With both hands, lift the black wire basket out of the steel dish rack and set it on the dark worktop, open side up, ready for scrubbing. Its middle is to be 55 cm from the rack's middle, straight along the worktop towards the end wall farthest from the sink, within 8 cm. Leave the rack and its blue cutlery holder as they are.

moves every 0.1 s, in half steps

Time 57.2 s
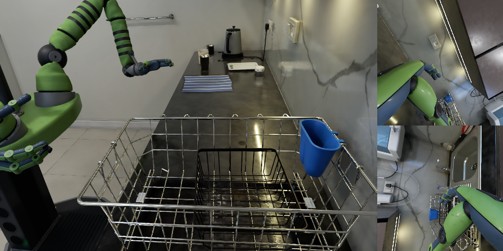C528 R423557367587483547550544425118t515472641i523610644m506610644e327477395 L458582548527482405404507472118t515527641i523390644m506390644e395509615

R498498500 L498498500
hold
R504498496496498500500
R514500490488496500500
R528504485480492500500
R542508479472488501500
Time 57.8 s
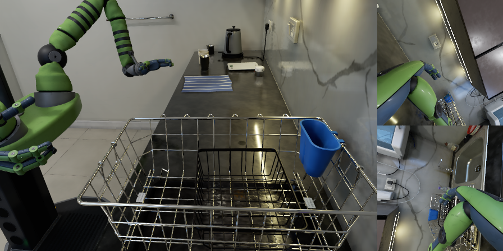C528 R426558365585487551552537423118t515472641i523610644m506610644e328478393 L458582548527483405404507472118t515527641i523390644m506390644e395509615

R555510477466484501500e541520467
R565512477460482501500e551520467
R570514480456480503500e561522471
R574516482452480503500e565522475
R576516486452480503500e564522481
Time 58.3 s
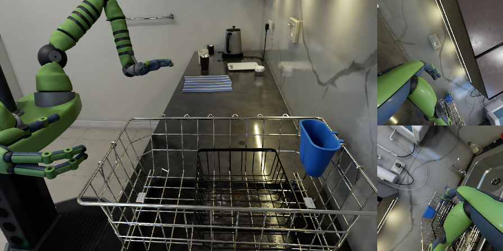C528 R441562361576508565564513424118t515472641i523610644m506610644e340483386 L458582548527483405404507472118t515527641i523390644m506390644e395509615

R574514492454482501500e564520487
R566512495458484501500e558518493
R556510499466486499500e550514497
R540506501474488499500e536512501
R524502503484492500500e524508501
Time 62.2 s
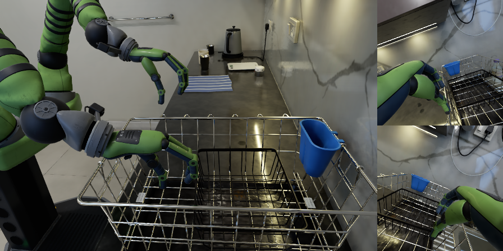C528 R490586355542590513590459486045t515510646i523571644m506571643e377495391 L485567421537589473408538498045t515489646i523430644m506429644e396495512

R522528504478494504500 L540572407530496497500
R520528502482496504500 L542586423524498499500
R516530502486496504500 L541594441518498498500
R514528502 L537590463
R510522502 L528580479
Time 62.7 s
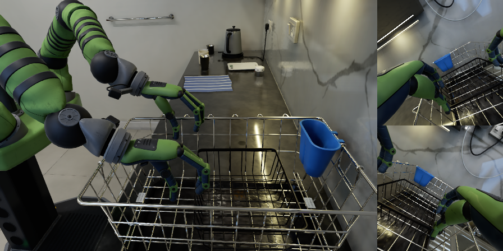C528 R496594355539592501592461496045t515510646i523571644m506571643e383499392 L495588402538592493408538504045t515489646i523430644m506429644e403522490

R506516502 L520562490500500498500
R502510502 L512544498
R500506502 L506524500
hold
hold
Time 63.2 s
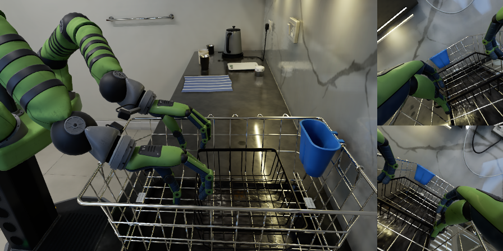C528 R497597355539592501592461496045t515510646i523571644m506571643e385500392 L499597401538592493408539504045t515489646i523430644m506429644e405530487

hold
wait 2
L498496506
R498496506 L496494506
hold
hold
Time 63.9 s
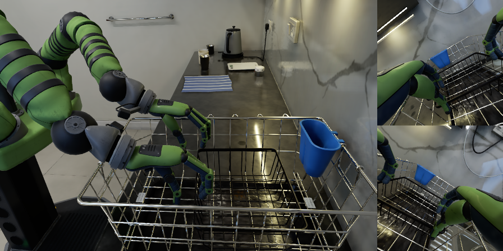C528 R497597355539592501592461496045t515510646i523571644m506571643e385500392 L499597401538592493408539504045t515489646i523430644m506429644e405529487

hold
L498498504
R498498502e516502518
Re529504535
Re537504547
Re539506551
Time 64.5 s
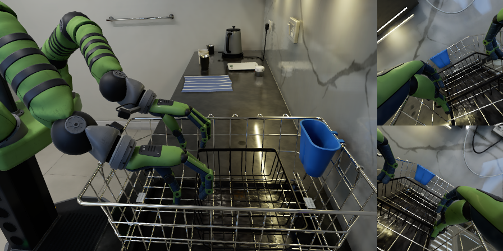C528 R497597355539592501592461496045t515510646i523571644m506571643e388500397 L499597401538592493408539504045t515489646i523430644m506429644e405529487

Re541510551
Re541514553
Re543518555
Re545522557
Re545526557
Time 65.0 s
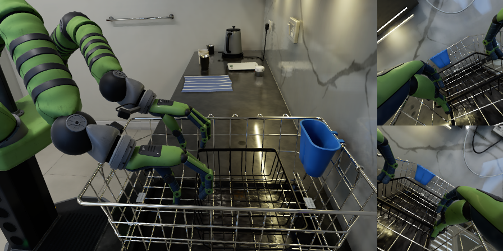C528 R497597355539592501592461496045t515510646i523571644m506571643e397503409 L499597401538592493408539504045t515489646i523430644m506429644e405529487

Re547530557
Re547536557
Re547540557
Re547546557
Re547552555
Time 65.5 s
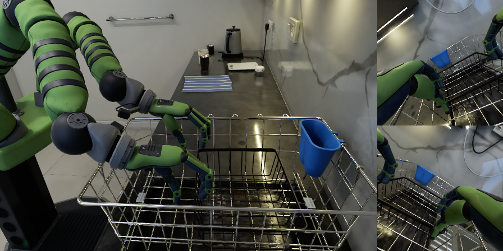C528 R497597355539592501592461496045t515510646i523571644m506571643e407510422 L499597401538592493408539504045t515489646i523430644m506429644e405529487

Re545558553
Re541560549
hold
hold
R498496502498500498500
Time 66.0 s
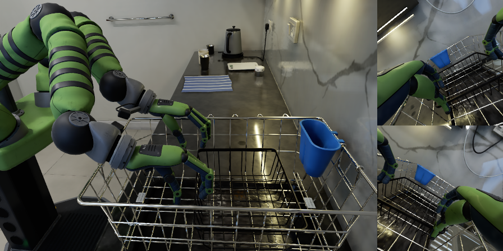C528 R497597355539592501592461496045t515510646i523571644m506571643e414520431 L499597401538592493408539504045t515489646i523430644m506429644e405529487

Re506508502
hold
hold
R504508502500500502500t500502500i500498500m500499501 L504508502t500498500i500502500m500502500
R508520500500500504500t500505500i500495500m500496500 L510520502500500502500t500495500i500504500m500505500
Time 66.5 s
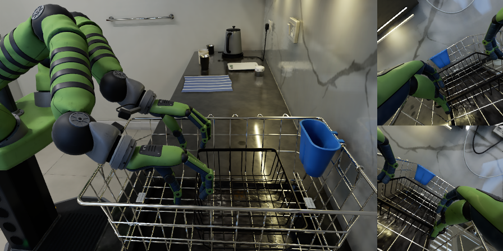C528 R497598355539592500592461496044t515511646i523570644m506570644e414520432 L499598401538592493408539504043t515488646i523431644m506430644e405529487

R512540500500500508500 L514540500500500506500i500504500
R512554500502500512500t500505500i500495500m500495500 L514554500500500512500t500495500i500504500m500505500
R512560502502500512500t499505500i500495500m500495500 L510562502500500512500t500495500i500504500m500505500
R508558502500500510500t499505500i500495500e518544492 L508558504500500510500t499495500i500504500m500505500
R506544504t500505500i500495500m500495500e516538496 L504546502t499495500i500504500m500505500
